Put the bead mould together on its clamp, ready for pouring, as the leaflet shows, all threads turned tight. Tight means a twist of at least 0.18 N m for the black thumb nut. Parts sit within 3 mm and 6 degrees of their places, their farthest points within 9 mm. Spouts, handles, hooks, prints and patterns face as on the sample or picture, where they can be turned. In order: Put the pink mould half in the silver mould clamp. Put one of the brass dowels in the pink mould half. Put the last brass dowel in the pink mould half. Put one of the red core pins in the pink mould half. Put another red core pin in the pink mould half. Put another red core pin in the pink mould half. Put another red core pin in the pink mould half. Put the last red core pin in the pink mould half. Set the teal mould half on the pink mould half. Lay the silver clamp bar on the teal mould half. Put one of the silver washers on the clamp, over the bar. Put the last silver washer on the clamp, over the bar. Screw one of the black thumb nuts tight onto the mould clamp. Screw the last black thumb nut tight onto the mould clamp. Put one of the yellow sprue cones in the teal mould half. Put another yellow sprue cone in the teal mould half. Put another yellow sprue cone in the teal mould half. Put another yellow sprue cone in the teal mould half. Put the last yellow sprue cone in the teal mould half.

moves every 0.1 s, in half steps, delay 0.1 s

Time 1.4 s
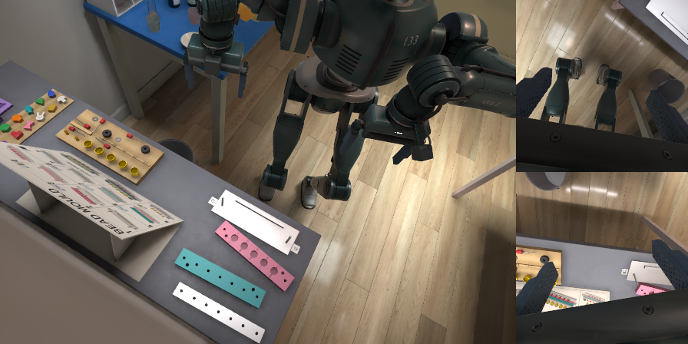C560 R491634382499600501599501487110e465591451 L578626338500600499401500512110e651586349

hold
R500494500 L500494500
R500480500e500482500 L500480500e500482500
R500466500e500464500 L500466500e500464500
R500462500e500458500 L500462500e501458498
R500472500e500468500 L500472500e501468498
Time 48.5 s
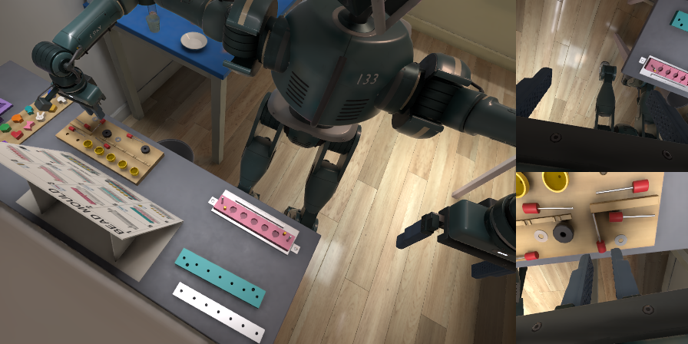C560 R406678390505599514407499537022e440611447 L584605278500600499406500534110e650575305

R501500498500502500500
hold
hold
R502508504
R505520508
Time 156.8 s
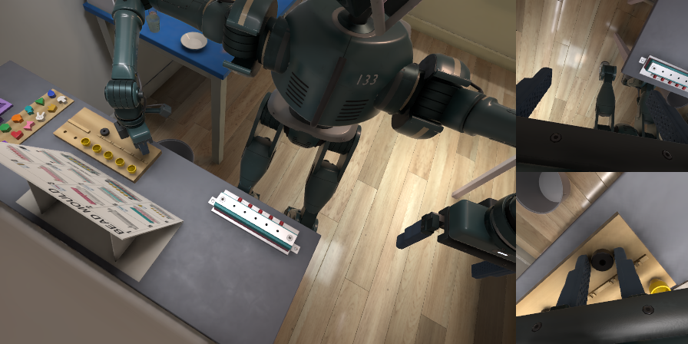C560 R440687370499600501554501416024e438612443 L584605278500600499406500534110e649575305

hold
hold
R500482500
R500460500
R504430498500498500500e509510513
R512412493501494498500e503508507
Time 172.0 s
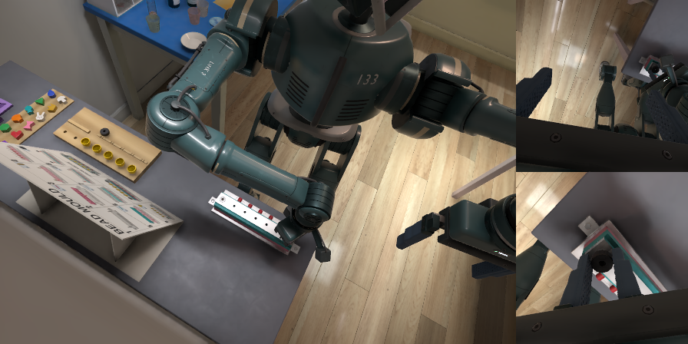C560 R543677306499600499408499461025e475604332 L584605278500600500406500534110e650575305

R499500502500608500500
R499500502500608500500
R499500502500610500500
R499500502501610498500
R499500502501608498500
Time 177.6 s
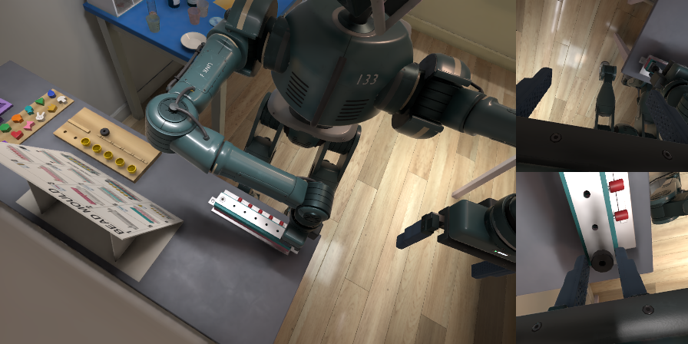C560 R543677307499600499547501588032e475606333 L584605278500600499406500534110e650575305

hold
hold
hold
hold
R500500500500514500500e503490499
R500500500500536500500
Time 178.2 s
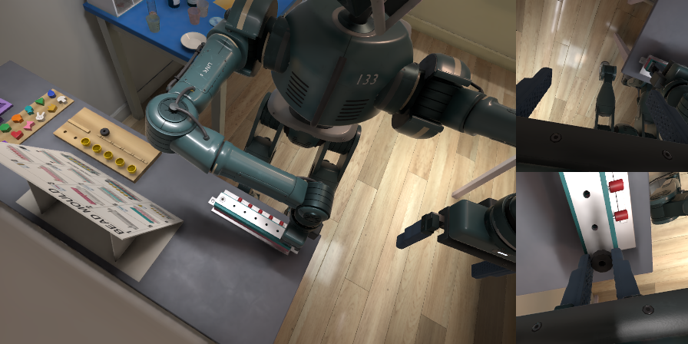C560 R543677307499600499549501587023e475605333 L584605278500600499406500534110e650575305

R500500500500564500500
R500500500500588500500
R500500500500602500500
R500500500500608500500
R500500500500610500500
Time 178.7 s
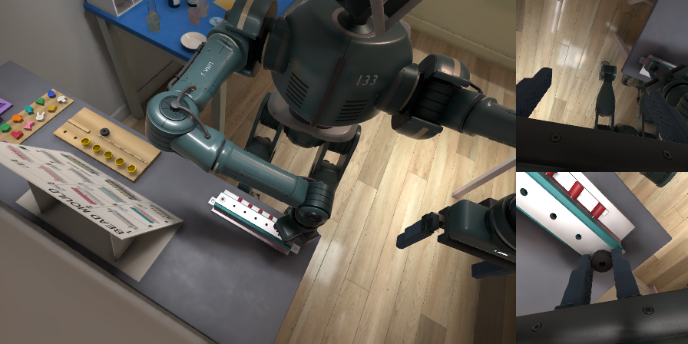C560 R543678307499600499596501528023e475605333 L584605278500600499406500534110e649575305

R498500499500608500500
R498500499500608500500
R498500499501610498500
R498500499501610498500
R498500499500608500500
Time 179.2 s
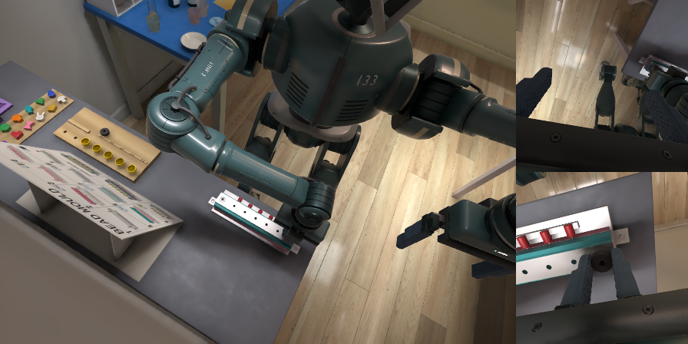C560 R544678307499600500577500436023e475605333 L584605278500600499406500534110e649575305

R498500499500608500500
R497500501500610500500
R497500501500610500500
R497500501500610500500
R497500501500608500500
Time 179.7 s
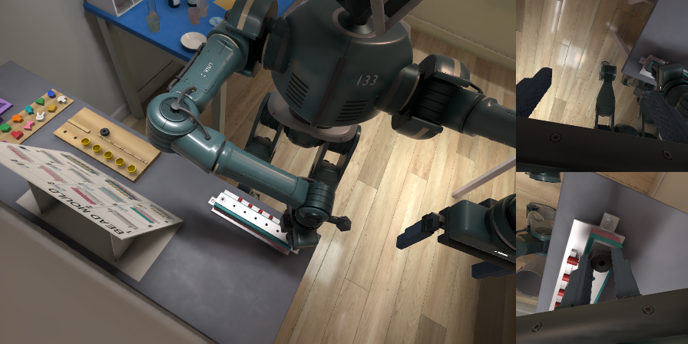C560 R544678307499600499490499401023e475605332 L584605278500600500406500534110e649575305

R497500501500608500500e500494500
R497500501500610500500
R497500501500610500500
R497500501500608500500
R499500502500608500500
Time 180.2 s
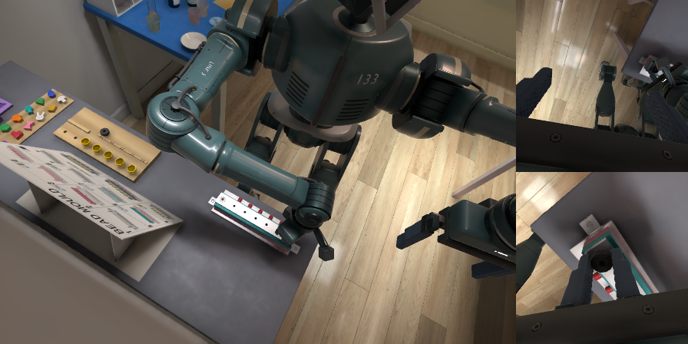C560 R544678306499600499412499452023e476605332 L584605278500600500406500534110e650574305

R499500502500608500500
R499500502500610500500
R499500502500610500500
R499500502500608500500e503494499
R499500502500608500500
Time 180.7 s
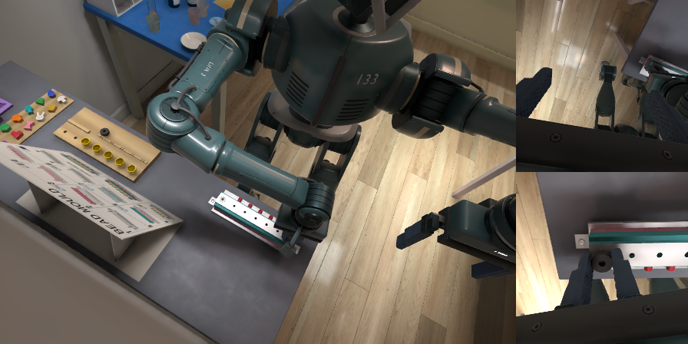C560 R543678306499600499411499546023e476605332 L584605278500600500406500534110e650575305

R499500502500608500500
R499500502500610500500
R499500502500610500500
R500500500500598500500
R500500500498580499500
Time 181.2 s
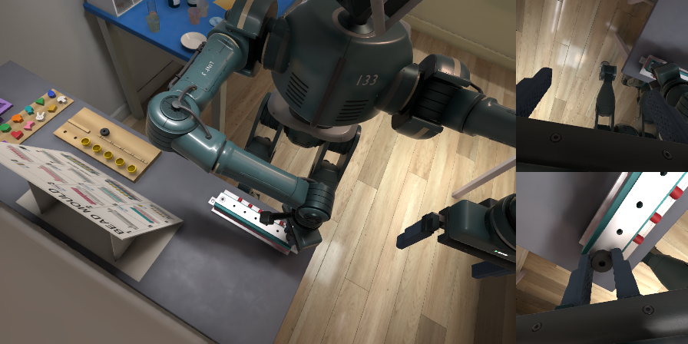C560 R543678307499600500486500599023e476604332 L584605278500600499406500534110e649575305

R500500500498552499500
R500500500500524500500
hold
hold
R500500500500500500510
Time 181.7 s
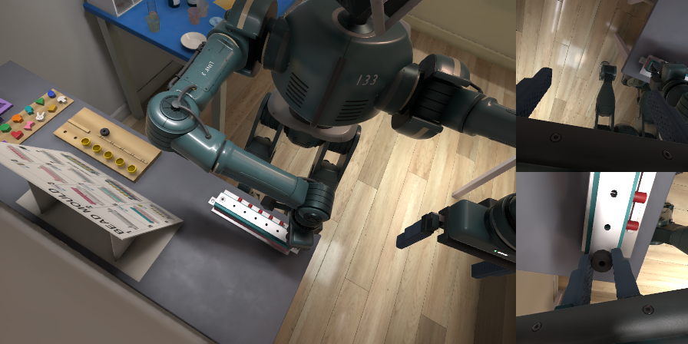C560 R543678307499600500510500600023e476604332 L584605278500600499406500534110e649575305

R500500500500500500509
hold
hold
R500500500500496500500
R500500500500476500500
R500500500500452500500
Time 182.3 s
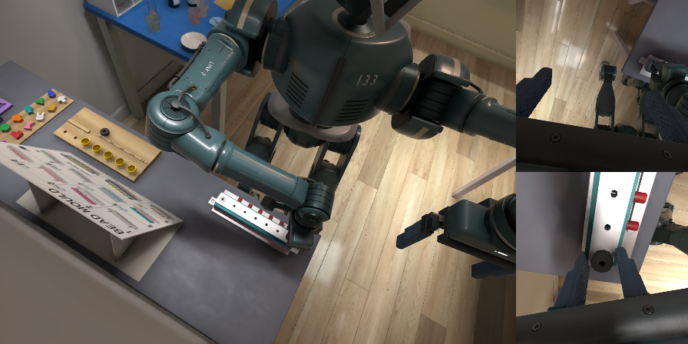C560 R543678307499600500507500600032e476604332 L584605278500600499406500534110e649575305

R500500500500424500500
R500500500500402500500
R500500500500394500500e500496500
R500500500500392500500
R500500500500392500500
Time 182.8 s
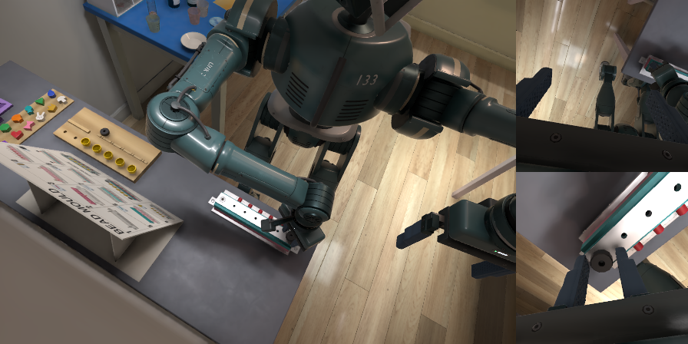C560 R543678307499600500436499577032e476604332 L584604278500600499406500534110e650574305

R500500500500390500500
R500500500500390500500
R500500500500392500500
R500500500500392500500
R500500500500392500500
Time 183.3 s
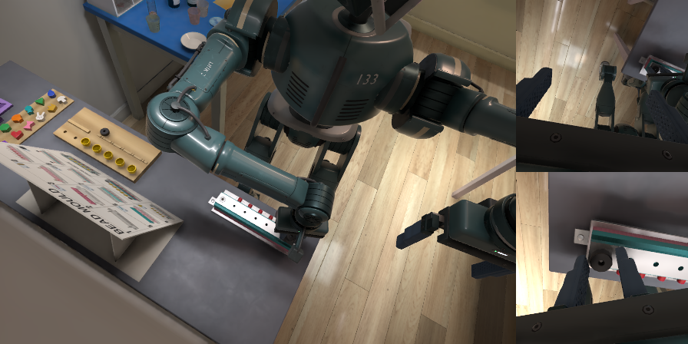C560 R543678307499600500401499489032e475605332 L584605278500600500406500534110e650575305

R500500500500392500500e500496500
R500500500500392500500
R500500500500390500500
R500500500500390500500
R500500500500392500500
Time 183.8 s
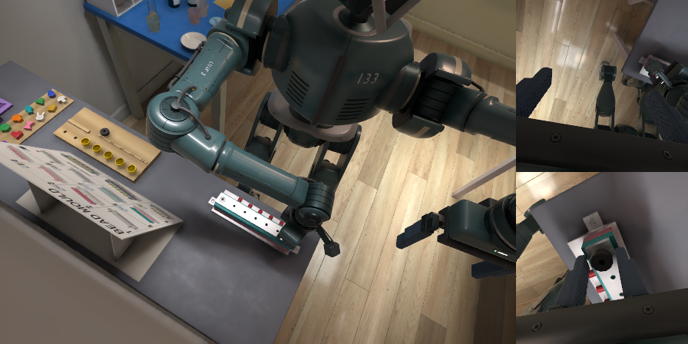C560 R543678307499600500453499412032e475605332 L584605278500600499406500534110e650574305

R500500500500392500500
R500500500500392500500
R500500500500392500500
R500500500500390500500
R500500500500390500500
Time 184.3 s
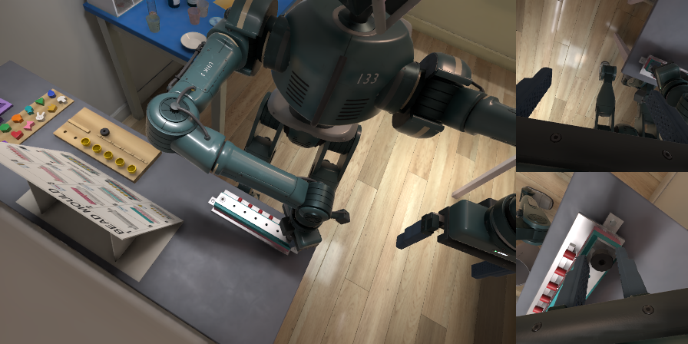C560 R543678307499600499547500411032e475605333 L584605278500600500406500534110e650574305

R500500500500392500500
R499500502500392500500e503494499
R500500500500392500500
R500500500500392500500
R500500500500392500500
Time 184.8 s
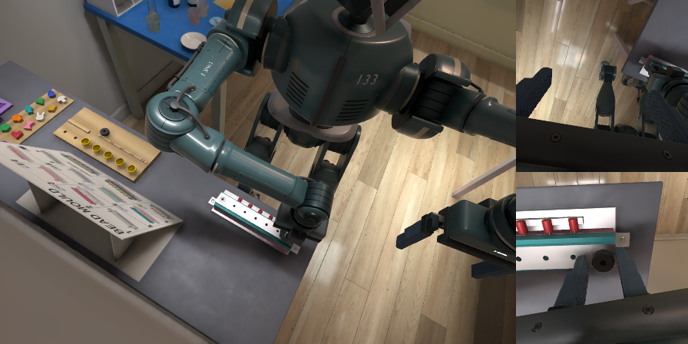C560 R543678307499600499599501489032e475605333 L584605278500600500406500534110e650575305

R500500500499390502500
R500500500499390502500
R500500500500394500500
R500500500502412501500
R500500500500434500500
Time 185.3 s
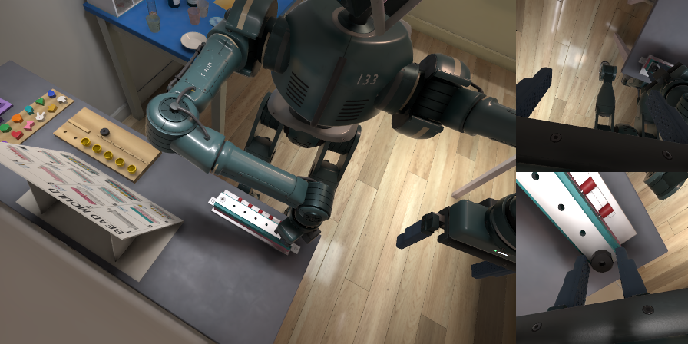C560 R543678307499600499566501575032e475606333 L584605278500600499406500534110e649575305

R500500500500462500500
hold
hold
R500500500500500500486
hold
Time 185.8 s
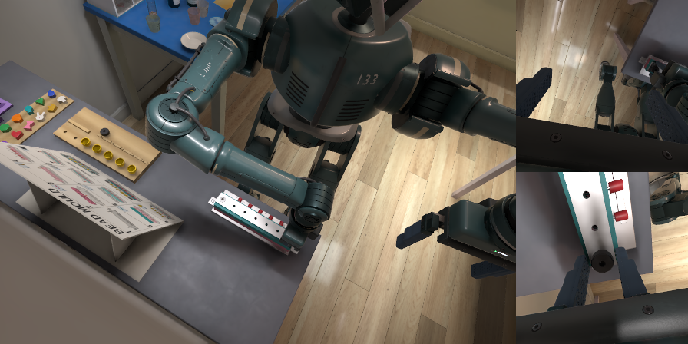C560 R543678307499600500547501588032e475606333 L584605278500600499406500534110e650575305

hold
hold
R500500500500504500500
R500500500500524500500
R500500500500550500500
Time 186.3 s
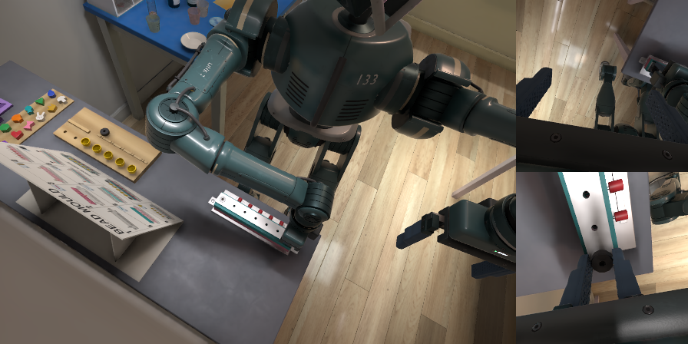C560 R543678307499600500549501587025e475606333 L584605278500600499406500534110e650575305

R500500500500578500500e503490499
R500500500500596500500
R500500500500606500500
R500500500500608500500
R500500500500608500500
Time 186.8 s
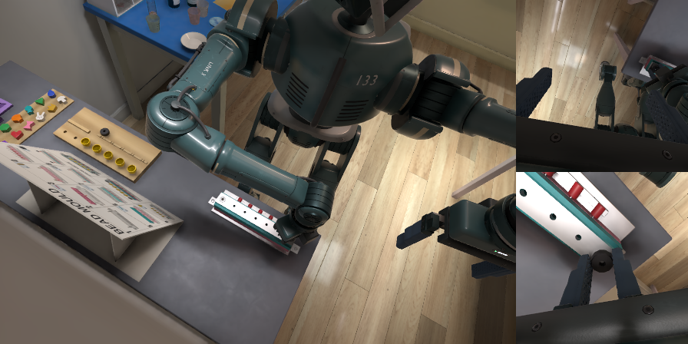C560 R543678307499600500596501528025e475605333 L584605278500600500406500534110e649575305

R498500499500610500500
R498500499500610500500
R498500499500608500500
R498500499500608500500
R498500499500610500500
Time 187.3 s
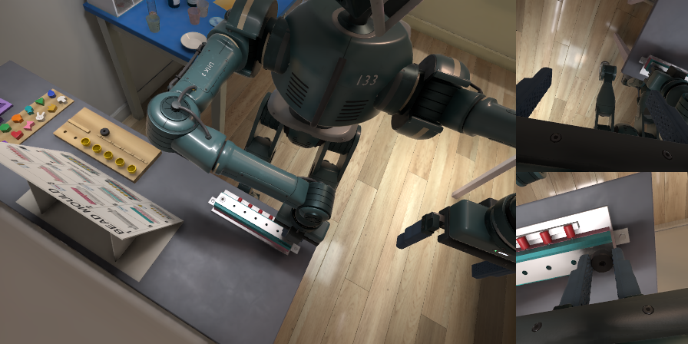C560 R544678307499600500577501436025e476605332 L584605278500600499406500534110e649575305

R498500499500610500500
R497500501500608500500
R497500501500608500500
R497500501500610500500
R497500501500610500500
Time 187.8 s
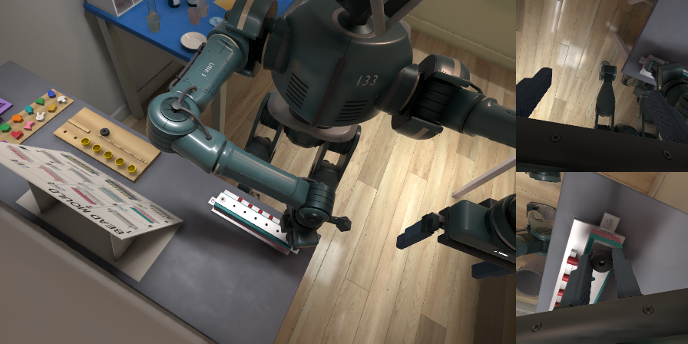C560 R544678307499600500490500400025e476605332 L584605278500600500406500534110e649575305

R497500501500608500500
R497500501500608500500
R497500501500610500500
R497500501500610500500
R499500502500608500500
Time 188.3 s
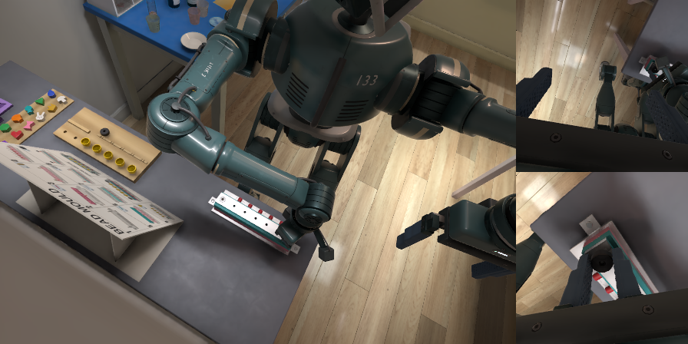C560 R544678306499600500412499453025e476605332 L584605278500600500406500534110e649575305

R499500502500608500500
R499500502500610500500e500494500
R499500502500610500500
R499500502500608500500
R499500502500608500500
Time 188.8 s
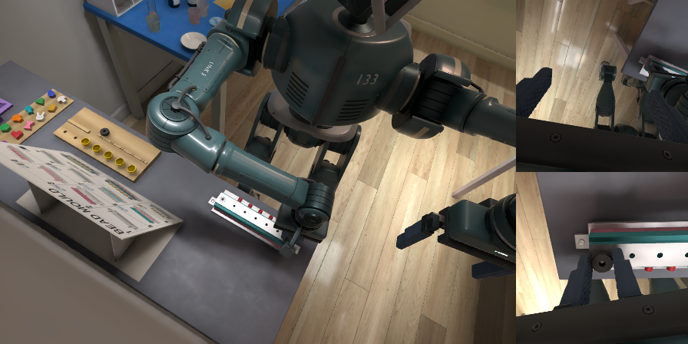C560 R543678306499600500412499547025e476605332 L584605278500600499406500534110e650574305

R499500502500608500500
R499500502500610500500
R499500502500606500500
R500500500500590500500
R500500500500568500500
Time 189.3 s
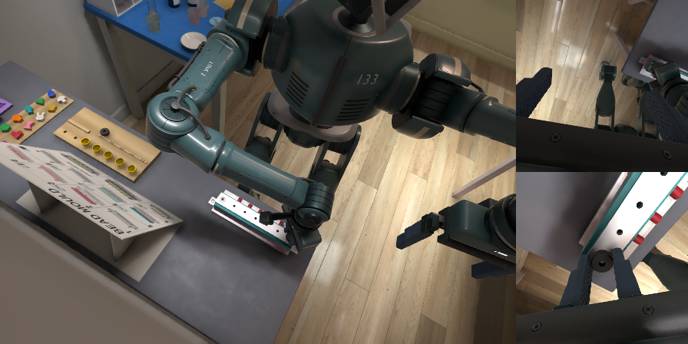C560 R543678307499600500487500599025e475605332 L584605278500600500406500534110e650575305

R500500500500538500500
hold
hold
R500500500500500500510
R500500500500500500507
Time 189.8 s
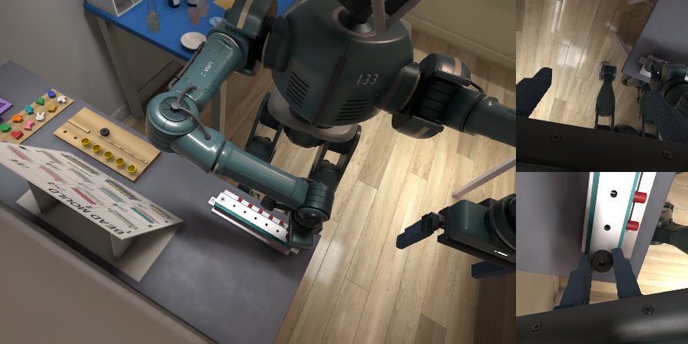C560 R543678307499600500510500599025e475605332 L584605278500600499406500534110e650575305

hold
hold
R500500500500496500500
R500500500500476500500
R500500500500450500500
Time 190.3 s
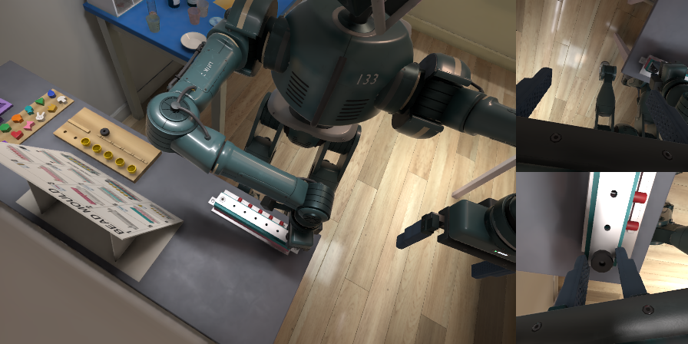C560 R543678307499600500508500600032e475605332 L584605278500600499406500534110e650575305

R500500500500420500500e503494499
R500500500500400500500
R500500500500390500500
R502500501500388500500
R500500500500388500500
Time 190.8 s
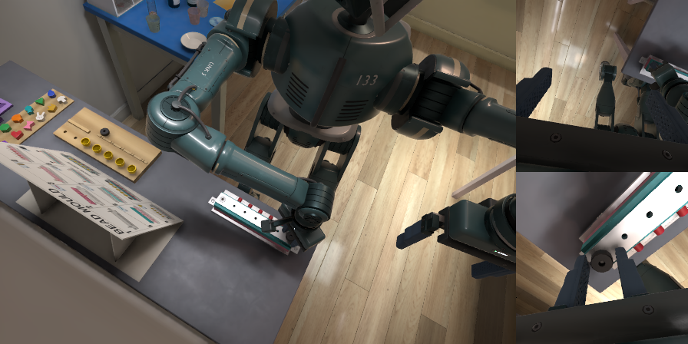C560 R543678307499600500434499575032e476605332 L584604278500600500406500534110e649575305

R500500500500388500500
R500500500500388500500
R500500500500388500500e500496500
R500500500500388500500
R500500500500388500500
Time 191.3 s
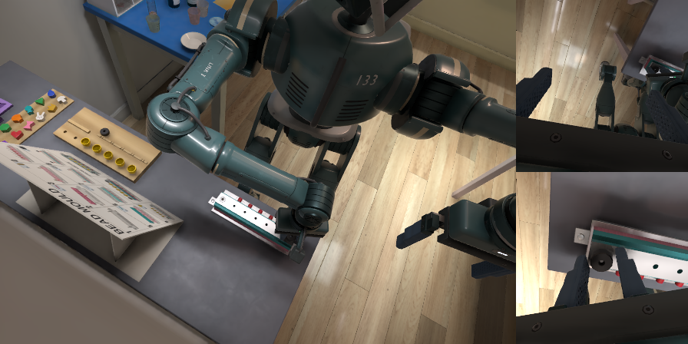C560 R543678307499600500401499484032e476605332 L584604278500600499406500534110e650575305

R500500500500388500500
R500500500500388500500
R500500500500388500500
R500500500500390500500
R500500500500408500500
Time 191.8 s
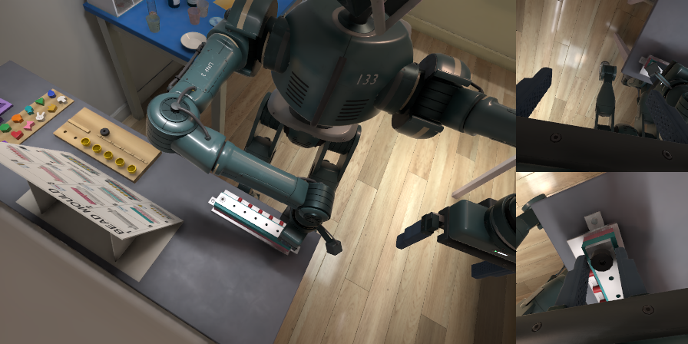C560 R543678307499600499460499408032e475605332 L584605278500600500406500534110e650575305

R500500500500430500500
R500500500500462500500
R500500500500486500500
hold
R500500500500500500484
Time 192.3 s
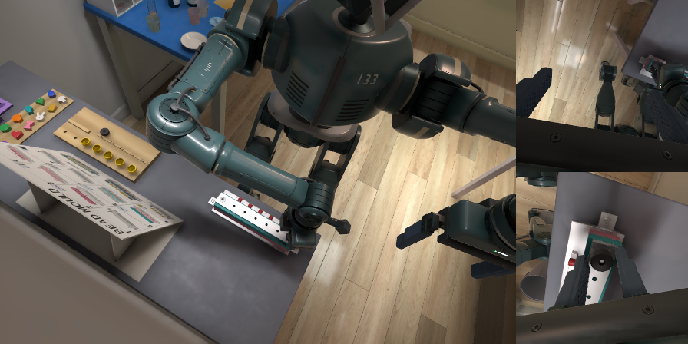C560 R543678307499600499502499400032e475606333 L584605278500600499406500534110e650575305

hold
hold
hold
R499500502500504500500
R499500502500524500500e500494500
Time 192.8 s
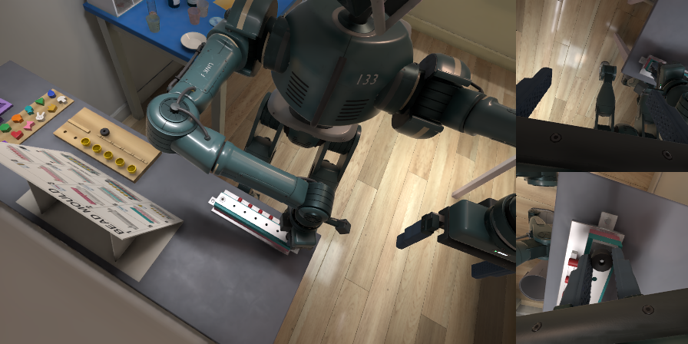C560 R543678307499600499502499400024e475606333 L584605278500600499406500534110e650575305

R500500500500550500500
R500500500500580500500
R500500500500600500500
R500500500501608498500
R500500500501610498500
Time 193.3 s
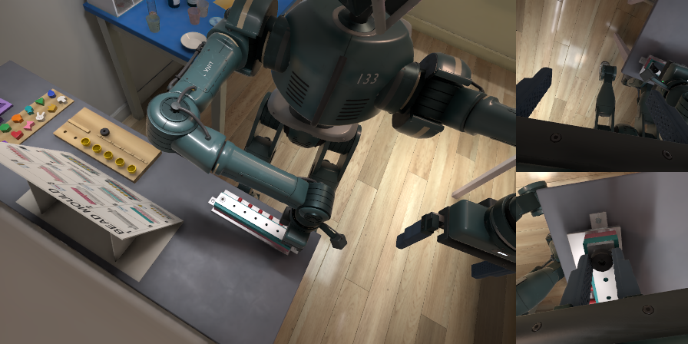C560 R543678307499600499444499417024e475605332 L584605278500600499406500534110e650574305

R500500500500612500500
R500500500500610500500e503494499
R500500500500594500500
R500500500500572500500
R500500500500542500500
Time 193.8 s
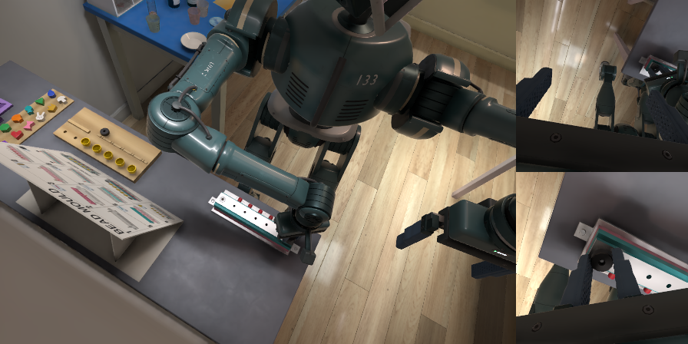C560 R543678307498600500400498492024e476605332 L584605278500600500406500534110e649575305

hold
hold
hold
R500500500500504500511
hold
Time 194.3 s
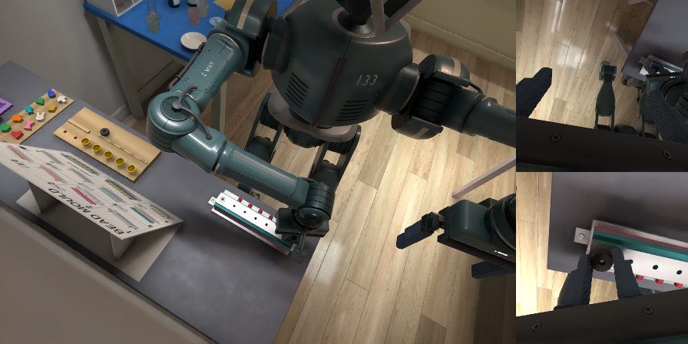C560 R543678307499600500400499503028e476605332 L584605278500600499406500534110e649575305

hold
hold
hold
hold
R496484502
R488468507
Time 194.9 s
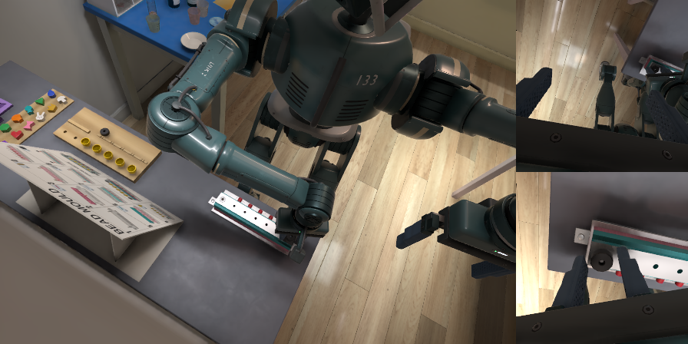C560 R543678307499600500400499504035e475604333 L584605278500600500406500534110e649575305

R460464522498502499500
R430474538500504500500
R411486550
R406496554500502500500
R402500556500504500500
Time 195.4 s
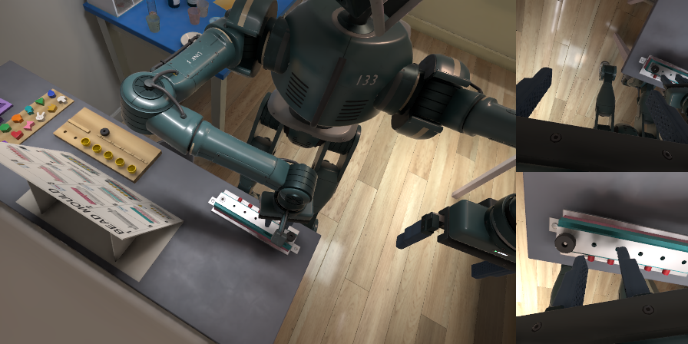C560 R528671315499600499400499506035e458600343 L584605278500600500406500534110e649575305

R402502556e415490581
R401502555502502501500
R402500556502502501500
R401500558502504501500
R401500558
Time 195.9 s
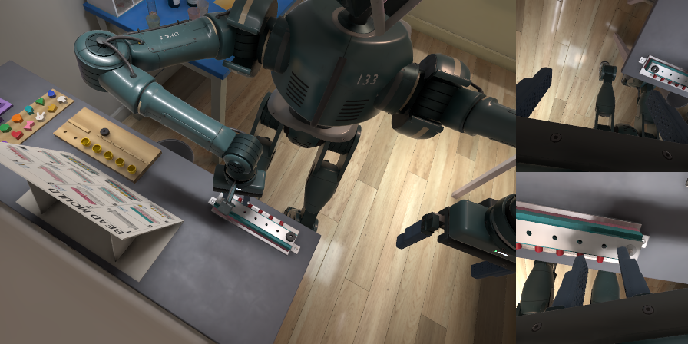C560 R503671330500600500400500509035e437599368 L584605278500600500406500534110e650575305

R399500557502504501500
R401502555e459508631
R402502556500504500500
R401500558
R400500559501504503500
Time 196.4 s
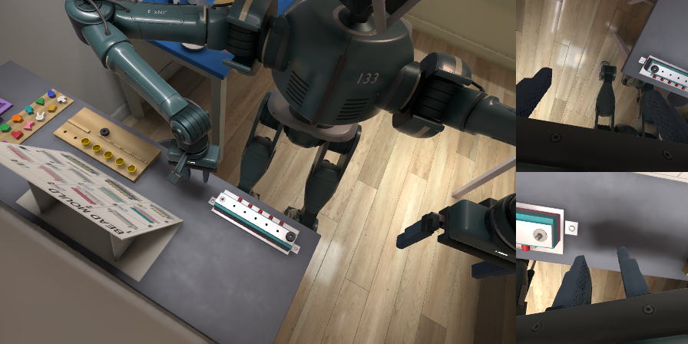C560 R478671344500600500401500512035e427603403 L584605278500600500406500534110e650574305

R401500558501504503500
R401500558502504501500
R401500558e531530610
R401500558502504501500e534532598
R401500558e535528582
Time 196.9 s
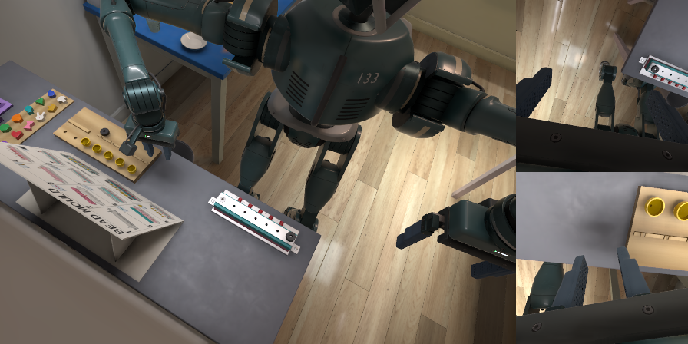C560 R452671359500600500401500515035e433610434 L584605278500600500406500534110e650575305

R402498556500502500500e536522570
R404500557500502500500e533516557
R404500557500504500500e530518546
R404500557
R409504553501502503500
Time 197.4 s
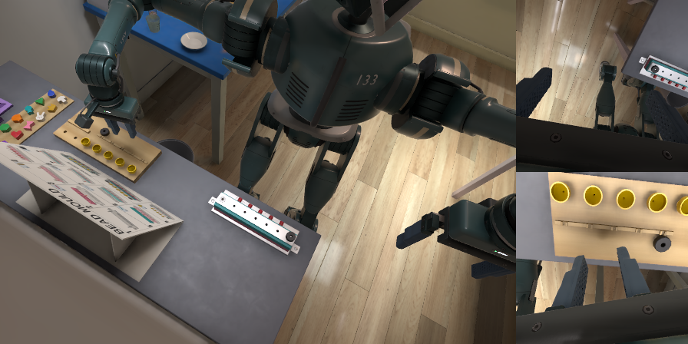C560 R426671374501600500402501518035e441615448 L584604278500600499406500534110e650574305

R418510550501502503500
R444518531
R471526515502502501500
R491520503
R498508499
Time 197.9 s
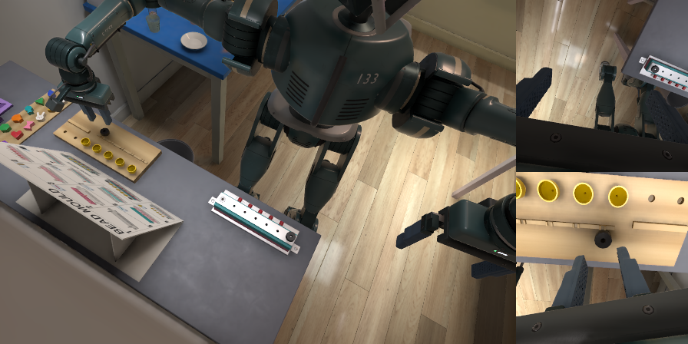C560 R411675382500600501402500520035e443615450 L584605278500600499406500534110e650574305

hold
hold
R500512500e500506500
R500524500e500506500
R501538498e498504496
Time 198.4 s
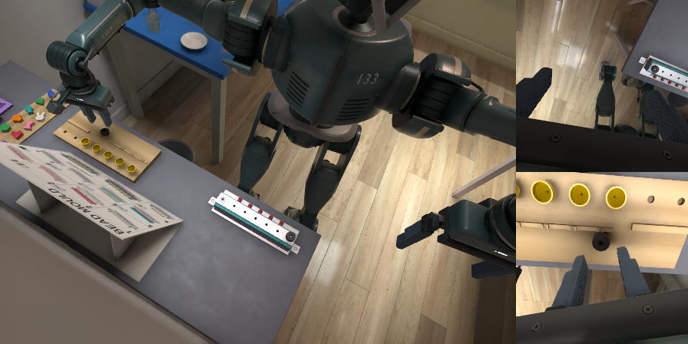C560 R411678382500600501402499520035e443616450 L584605278500600500406500534110e650575305

R499544497
R500540500
R500528500
R500512500
R500504500
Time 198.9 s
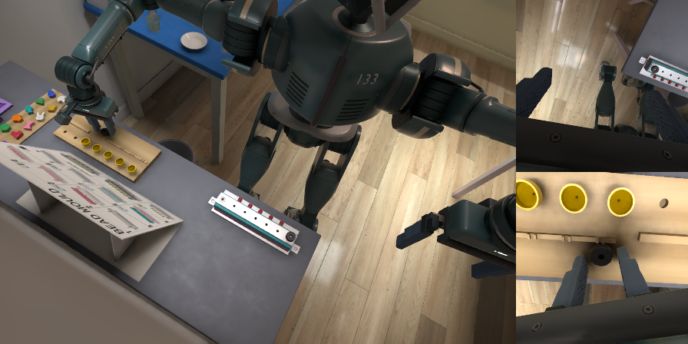C560 R411686382500600501402500520035e442615449 L584605278500600499406500534110e650574305

hold
R500500500500500500483
hold
hold
hold
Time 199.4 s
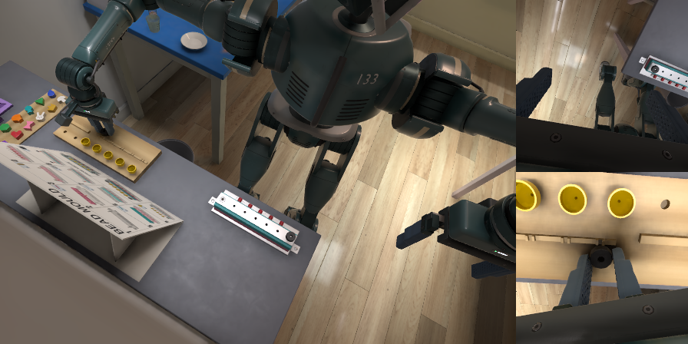C560 R411687382500600501402499520025e442615449 L584605278500600499406500534110e650574305

hold
hold
R500482500
R500462500
R503432499498498499500
R507416497498492499500e506508506
